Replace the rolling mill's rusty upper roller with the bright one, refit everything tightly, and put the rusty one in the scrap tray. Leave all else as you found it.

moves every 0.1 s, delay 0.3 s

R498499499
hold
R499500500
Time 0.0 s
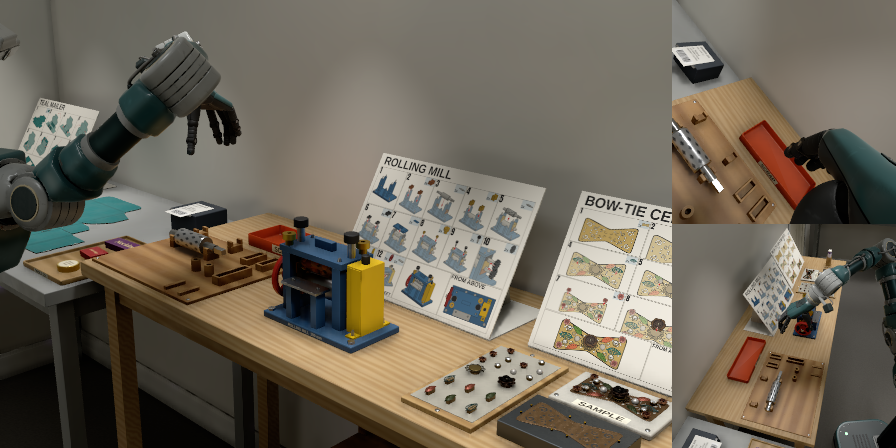C517 R435589682499600499542501591096t515488623i521606624m504606625r487607622l472604602e441541578

Re502499500
hold
Re503496499
R498500499e503494499
Re503492499
Re504493500
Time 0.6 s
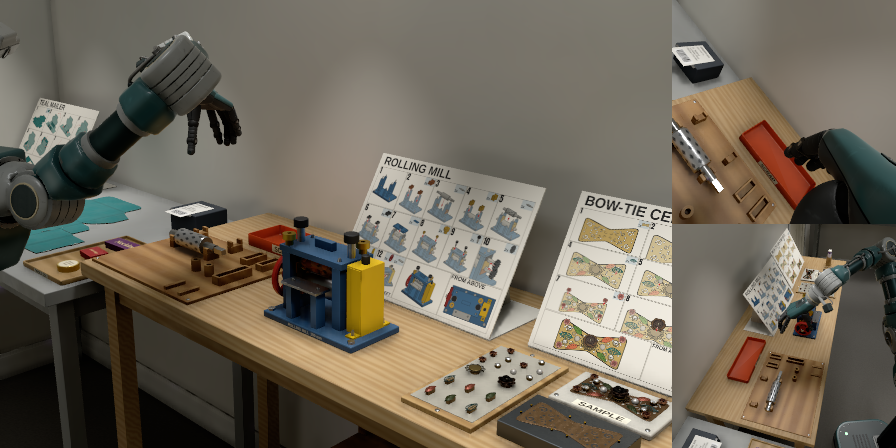C517 R435589682499600499542501591096t515488623i521606624m504606625r487607622l472604602e441540578

Re504492500
Re504490501
Re504489501
Re504488501
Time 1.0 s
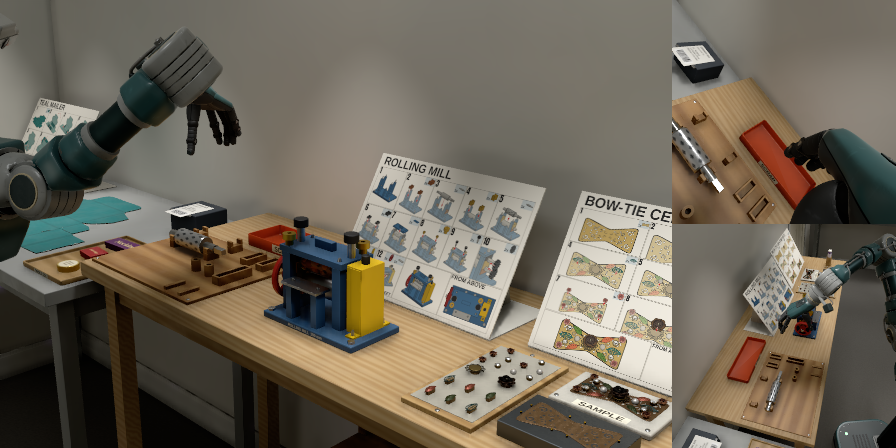C517 R435589682500600499542501591096t515488623i521606624m504606625r487607622l472604602e442536579

Re505487502
Re505486502
R498500500e505485503
Re505485503
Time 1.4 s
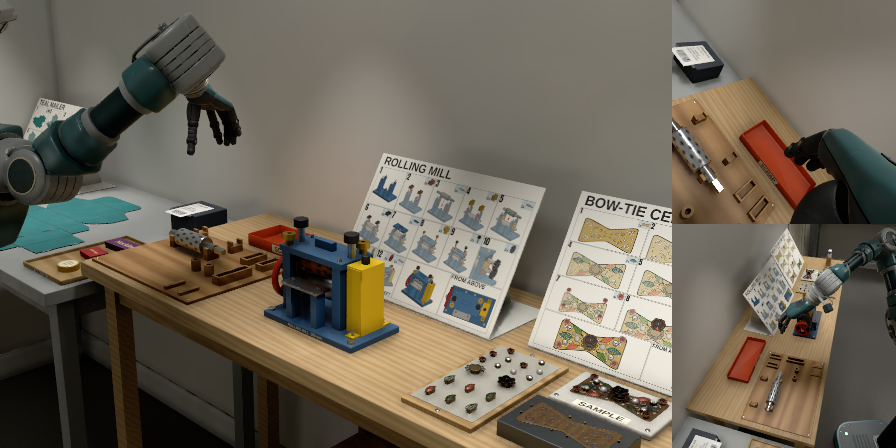C517 R435590682499600499542501591096t515488623i521606624m504606625r487607622l472604602e443531579

Re505484504
Re505484504
Re505484505
Re505484505
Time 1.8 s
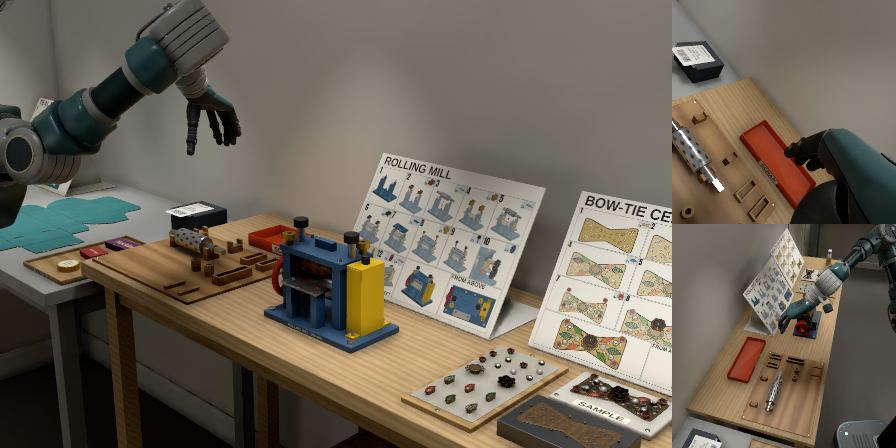C517 R435590682499600499542501591096t515488623i521606624m504606625r487607622l472604602e445524581

Re505484506
R499500500e505485506
Re505486506
Re506487506
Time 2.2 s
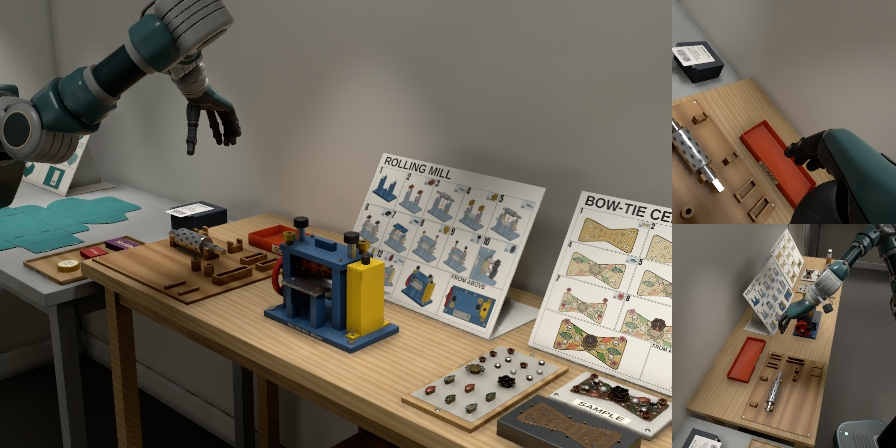C517 R435590682499600499542501591096t515488623i521606624m504606625r487607622l472604602e447516584

Re506487506
Re506488506
R498499500e506489506
Re506490506
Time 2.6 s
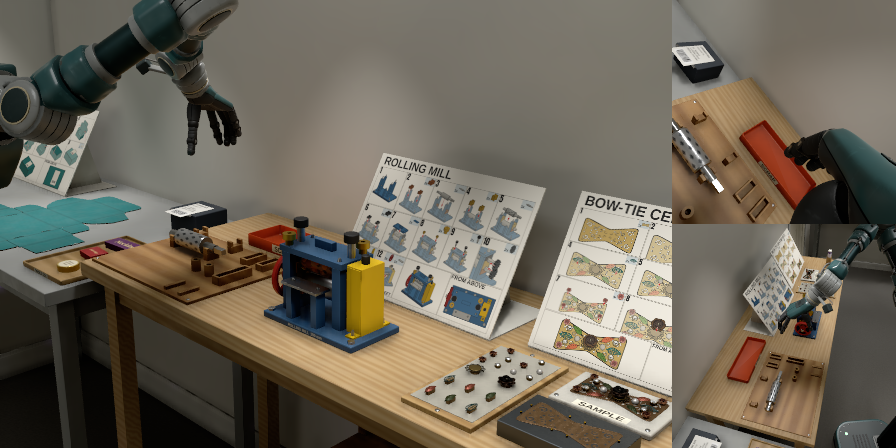C517 R435590682500600499542501591096t515488623i521606624m504606625r487607622l472604602e448509587

Re506491506
Re506491505
Re506492505
Re506492505
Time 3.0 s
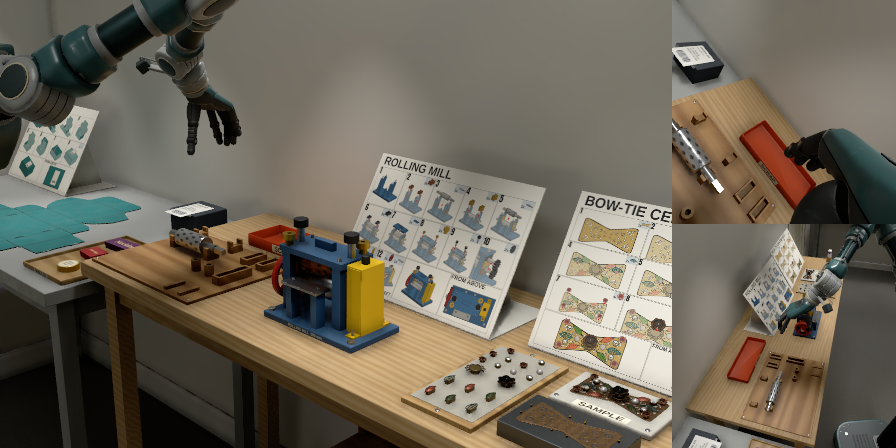C517 R435590682500600499542501591096t515488623i521606624m504606625r487607622l472604602e450504590

Re506492505
Re506493505
Re506494505
R499499499e506494505
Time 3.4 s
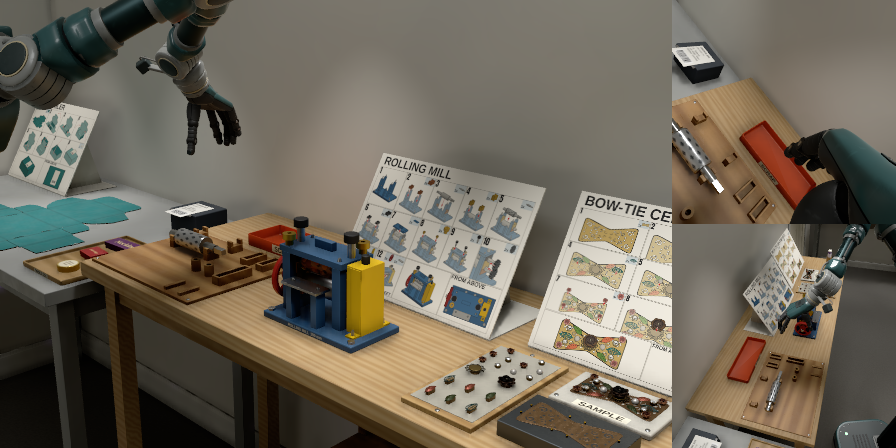C517 R435590682500600499542501591096t515488623i521606624m504606625r487607622l472604602e453500593

Re506493505
R498499500e505495504
R498499500e503497503
Re502497501
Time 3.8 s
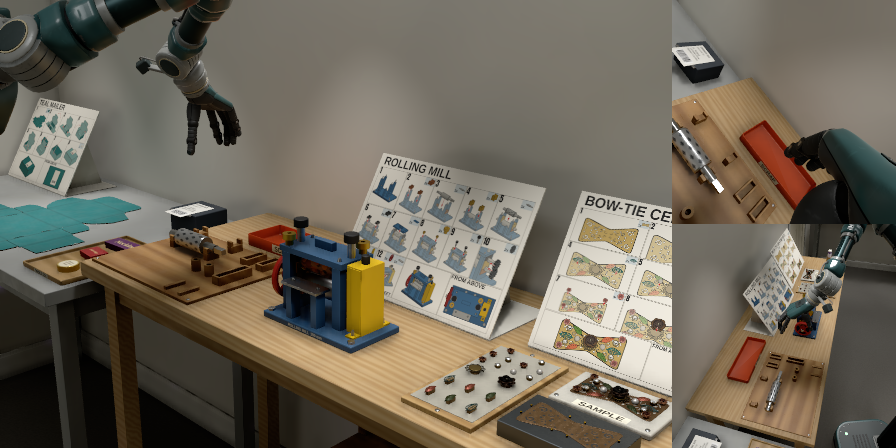C517 R435590682500600499542501591096t515488623i521606624m504606625r487607622l472604602e455497597

Re502498500
hold
Re501499500
hold
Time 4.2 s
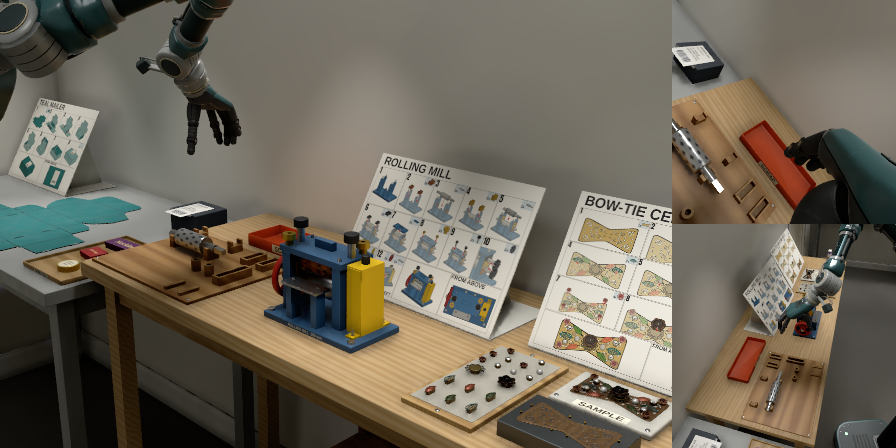C517 R435590682500600499542501591096t515488623i521606624m504606625r487607622l472604602e456494599

hold
hold
hold
hold
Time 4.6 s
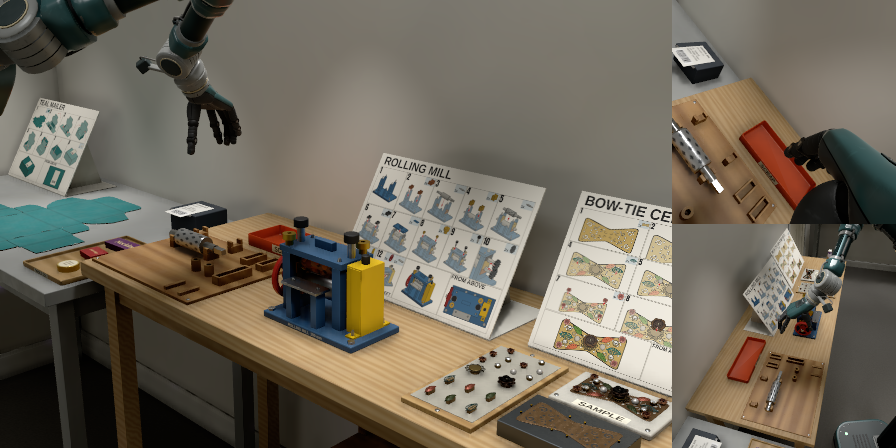C517 R435590682500600499542501591096t515488623i521606624m504606625r487607622l472604602e457494599

Ri501500500r500487501l500497502
Ri502500500m501500500r500460494l502476507
Ri502500500m502500500r502440468l506444494
Rm502500500r503451451l507440465
Rr502478455l504465454
Rr501496477l501493468
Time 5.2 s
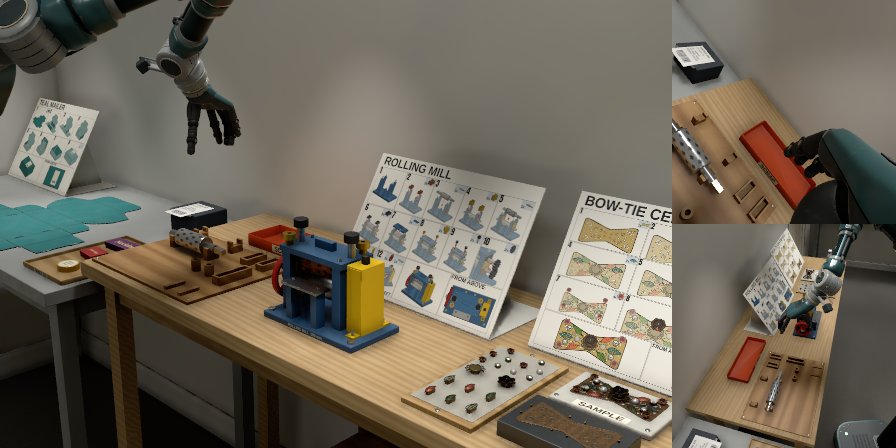C517 R435590682500600499542501591096t515488623i522605624m504606625r487588622l472596606e457494599

Rl500501487
Rr500500498
Rr500500498l501500498 B497498506
B492493521
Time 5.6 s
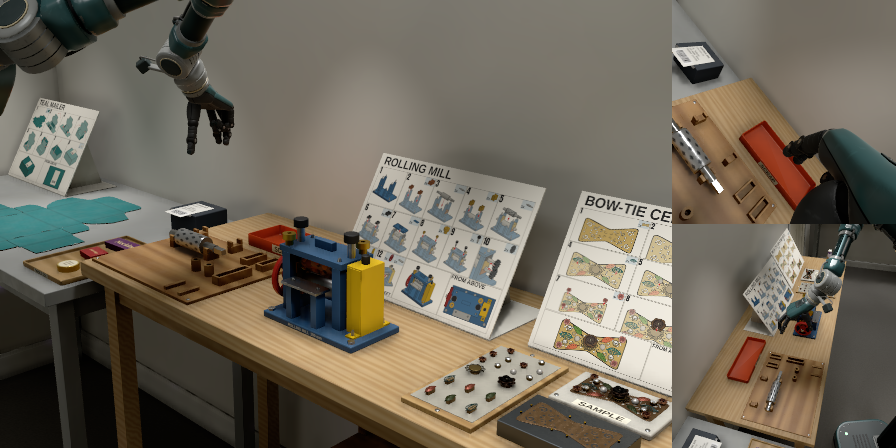C517 R435589682500600499542501591096t515488623i523606624m506606625r490540569l478538565e457494599

Rl500501499 B485486540
B479480554
B476476562
B476476564
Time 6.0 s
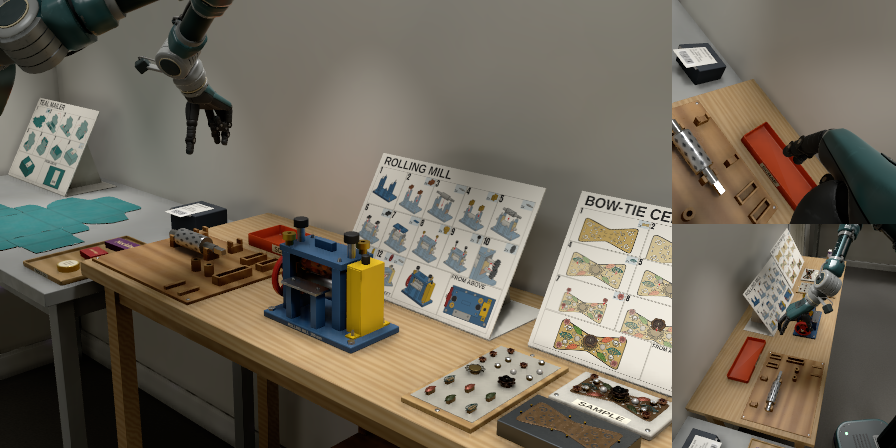C517 R433590683500600499540501592096t515488623i523606624m506606625r490540566l479539561e457494600

B478478559
R498500502500500500500 B482483548
B488489532
B495495513
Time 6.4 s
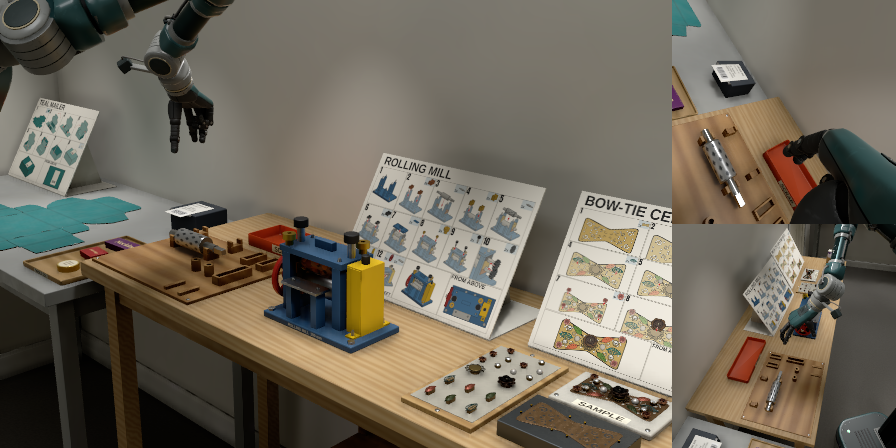C517 R422589686500600499524501597096t515488623i523606624m506606625r490540566l478539560e460494609

hold
hold
hold
hold
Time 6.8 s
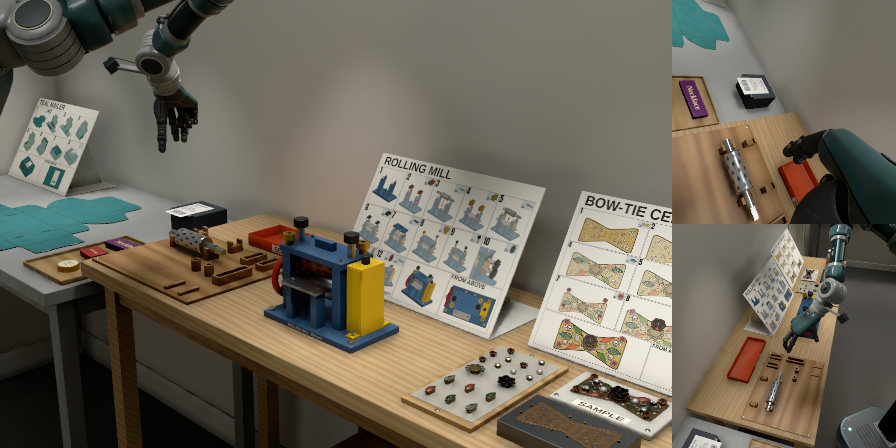C517 R415589688500600499513501599096t515488623i523606624m506606625r490540566l478539560e460494615

hold
hold
R501497501501500499500
R506491507503500498500e504504493
